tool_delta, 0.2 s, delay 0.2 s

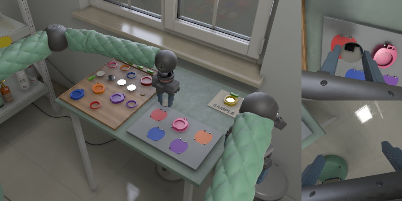R 241 727 529, 0 100 0, 57 0 -82, 110. L 40 907 992, 0 100 0, 79 0 -61, 42. Camera 995, -2 67 74, 100 2 0

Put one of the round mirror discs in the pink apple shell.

R500500499500500500500 L474587516500500500497
